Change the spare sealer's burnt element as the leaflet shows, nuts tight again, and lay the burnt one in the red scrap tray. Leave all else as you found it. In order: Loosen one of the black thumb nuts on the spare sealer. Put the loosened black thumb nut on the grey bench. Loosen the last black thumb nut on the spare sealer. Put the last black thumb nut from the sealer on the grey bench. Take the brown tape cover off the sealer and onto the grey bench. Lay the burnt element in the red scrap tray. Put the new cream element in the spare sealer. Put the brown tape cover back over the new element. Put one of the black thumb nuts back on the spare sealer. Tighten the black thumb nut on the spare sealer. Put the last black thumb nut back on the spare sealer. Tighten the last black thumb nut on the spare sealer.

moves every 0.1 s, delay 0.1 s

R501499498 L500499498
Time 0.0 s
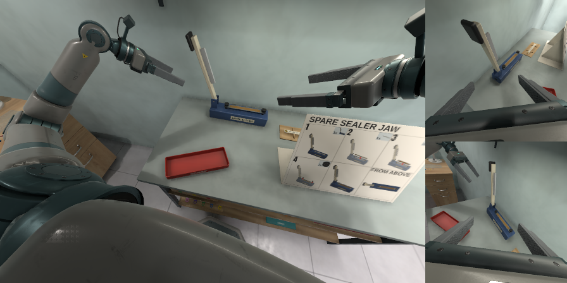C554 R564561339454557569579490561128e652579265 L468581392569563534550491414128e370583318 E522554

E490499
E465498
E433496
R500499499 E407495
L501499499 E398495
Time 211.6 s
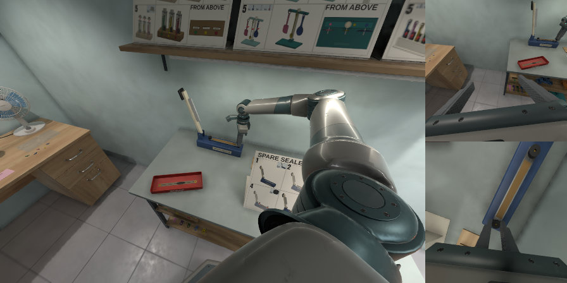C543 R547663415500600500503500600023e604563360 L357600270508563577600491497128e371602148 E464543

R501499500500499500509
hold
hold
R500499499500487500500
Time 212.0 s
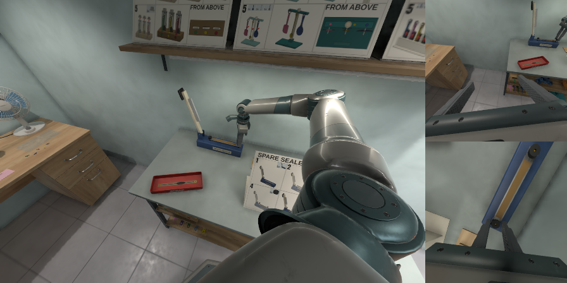C543 R548663415500600500503500600032e604563360 L357600270508563577600491497128e371602148 E464543

R500499499500465500500
R500499499500444500500
R501499499500432500500e497499502
R501499499500427500500
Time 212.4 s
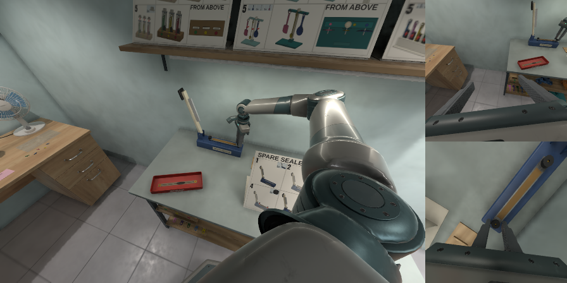C543 R547663415500600500474501597032e604564360 L357600270508563577600491497128e371602148 E464543

R501499499500426500500
R500499499500425500500
R500499499500425500500
R500499499500425500500e497499502
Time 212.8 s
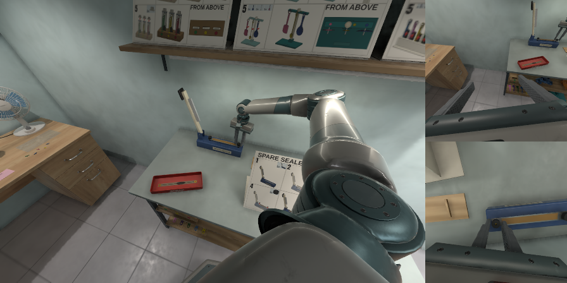C543 R548663415501600500412501547032e604563360 L357600270508563577600491497128e371602148 E464543

R501499499500425500500
R500499499500425500500
R500499499499425500500
R501499499499425500500e498500501
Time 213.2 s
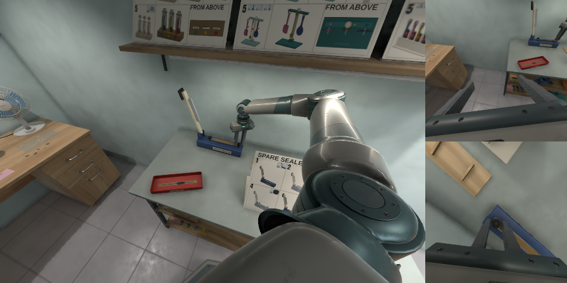C543 R548663415500600500406500466032e604563360 L357600270508563577600491497128e371602148 E464543

R501499499500425500500
R501499499500425500500
R500498499500425500500e498499501
R500499499500425500500
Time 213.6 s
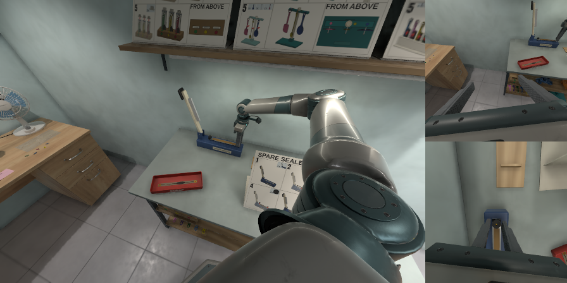C543 R548663415500600500462500408032e604563360 L357600270508563577600491497128e371602148 E464543

R500499499500425500500
R501499499500425500500
R501499499500425500500e497499502
R500499499500425500500
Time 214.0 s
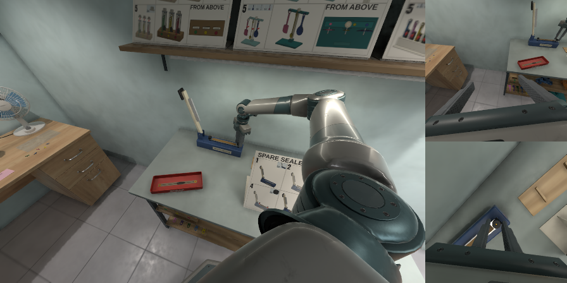C543 R548663415501600500543500410032e604563360 L357600270508563577600491497128e371602148 E464543

R500499499500425501500
R500499499500425500500
R501499499500425500500
R501499499500429500500e496499503
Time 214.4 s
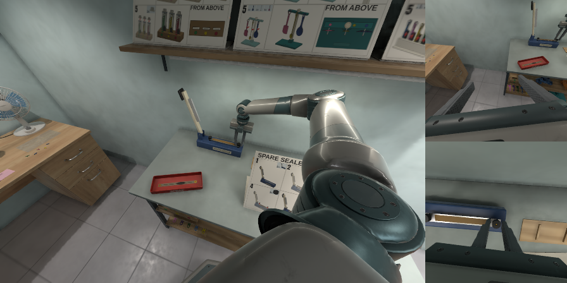C543 R548663415500600500596500471032e604564360 L357601270508563577600491497128e371602148 E464543

R500499499499437500500
R500498500499452500500
R500499499500471500500
hold
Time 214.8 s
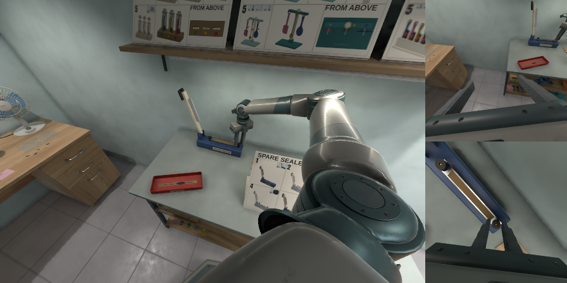C543 R547663415501600500593500536032e603563360 L357600270508563577600491497128e371602148 E464543

R501499499
R501499499500499500468
hold
hold
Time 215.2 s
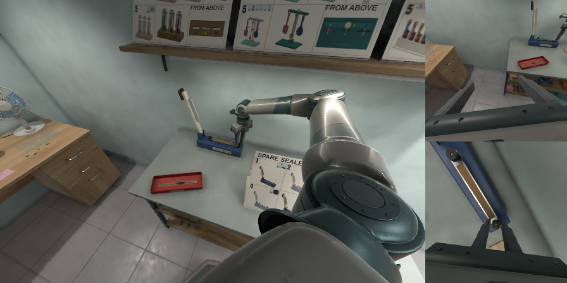C543 R548663415501600500585499552024e604563360 L357600270508563577600491497128e371602148 E464543

hold
R500499499500513500500
R500499499500535500500
R500499499500556500500
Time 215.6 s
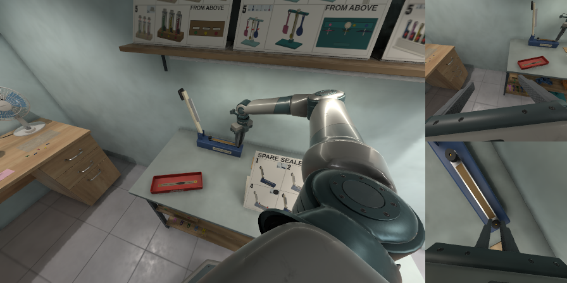C543 R548663415501600500588499547023e604563360 L357601270508563577600491497128e371602148 E464543

R500499499500569500500e497500502
R500499499501573500500
R500499499501575500500
R500499499501575500500
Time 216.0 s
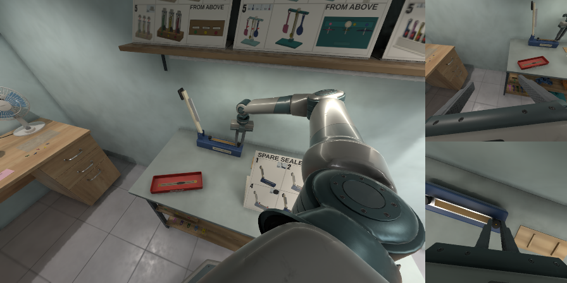C543 R548663415501600500597499476023e603563360 L357600270508563577600491497128e371602148 E464543

R500499499501575500500e497499502
R500499499501575500500
R500499499501575500500
R500499500500575500500
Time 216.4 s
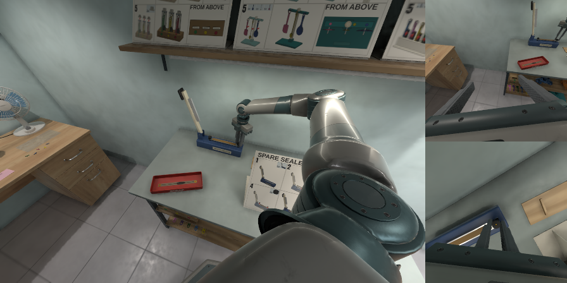C543 R548663415501600500556499417023e604563360 L357600270508563577600491497128e371602148 E464543

R500499500500575500500e498500501
R500499500501575500500
R500499500501575500500
R500499500501575500500
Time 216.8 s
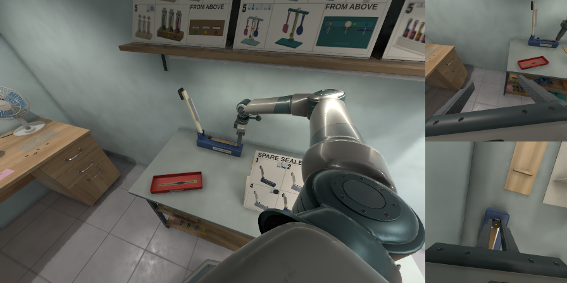C543 R548663415501600499476499403023e604563360 L357600270508563577600491497128e371602148 E464543

R500499500501575500500e497499502
R500499500501575500500
R500499500501575500500
R500499500501575499500
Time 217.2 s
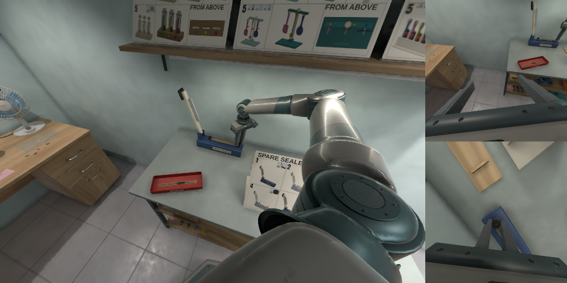C543 R548663415500600499408500462023e604563360 L357600270508563577600491497128e371602148 E464543

R500499500501575499500e497500502
R500499500501575499500
R500499500501575499500
R500499500501575500500
